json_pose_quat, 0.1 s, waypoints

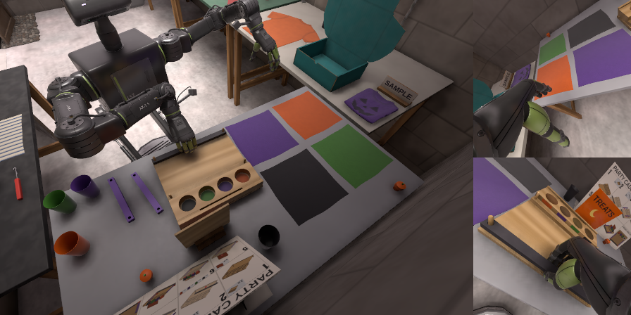R 397 0 34, 0 1 -100, 97 -23 0, 16, tips 16 31 124, 21 62 125, 5 62 125, -12 61 121, -28 60 109. L 367 473 164, 0 -1 -100, -100 -9 0, 96, tips 15 12 123, 21 -106 124, 4 -106 125, -13 -107 122, -28 -104 102. Base. Camera 885 -260 725, -37 41 -83, 73 69 1
{"right": {"position": [0.397, 0.000, 0.034], "rotation": [0.003, -0.783, -0.622, -0.002], "gripper": 0.016, "thumb": [0.016, 0.031, 0.124], "index": [0.021, 0.062, 0.125], "middle": [0.005, 0.062, 0.125], "ring": [-0.012, 0.061, 0.121], "little": [-0.028, 0.060, 0.109]}, "left": {"position": [0.367, 0.473, 0.164], "rotation": [0.003, 0.739, -0.674, 0.003], "gripper": 0.096, "thumb": [0.015, 0.012, 0.123], "index": [0.021, -0.106, 0.124], "middle": [0.004, -0.106, 0.125], "ring": [-0.013, -0.107, 0.122], "little": [-0.028, -0.104, 0.102]}, "base": [0.000, 0.000, 0.000]}

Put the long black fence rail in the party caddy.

{"right": {"position": [0.397, 0.001, 0.031], "rotation": [0.002, -0.782, -0.623, -0.002], "gripper": 0.002, "thumb": [0.015, 0.062, 0.111], "index": [0.020, 0.043, 0.118], "middle": [0.005, 0.052, 0.121], "ring": [-0.012, 0.056, 0.119]}, "left": {"position": [0.367, 0.472, 0.165], "rotation": [0.002, 0.736, -0.677, 0.002]}}
